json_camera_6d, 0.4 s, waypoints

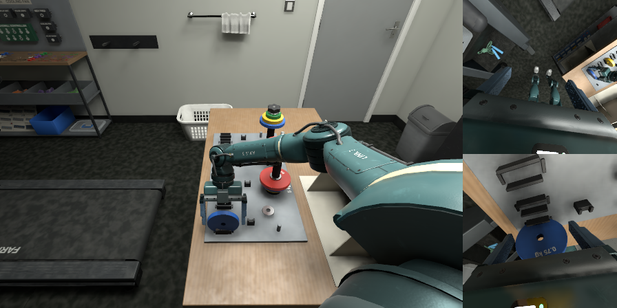R -24 204 706, 1 97 24, 100 -1 0, 110. L -451 -16 276, 0 78 63, 81 -37 46, 110. Base. Head -36 39. Camera 657, 0 -78 -63
{"right": {"position": [-0.024, 0.204, 0.706], "rotation": [0.001, -0.239, 0.971, 1.000, -0.007, -0.003], "gripper": 0.110}, "left": {"position": [-0.451, -0.016, 0.276], "rotation": [-0.591, -0.505, 0.629, 0.807, -0.370, 0.461], "gripper": 0.110}, "base": [0.000, 0.000, 0.000], "head": [-0.633, 0.677]}

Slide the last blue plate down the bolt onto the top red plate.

{"right": {"position": [-0.024, 0.206, 0.707], "rotation": [0.001, -0.249, 0.969, 1.000, -0.007, -0.003], "gripper": 0.110}, "left": {"position": [-0.451, -0.016, 0.277], "rotation": [-0.591, -0.505, 0.629, 0.807, -0.370, 0.461], "gripper": 0.110}, "base": [0.000, 0.000, 0.000], "head": [-0.639, 0.677]}
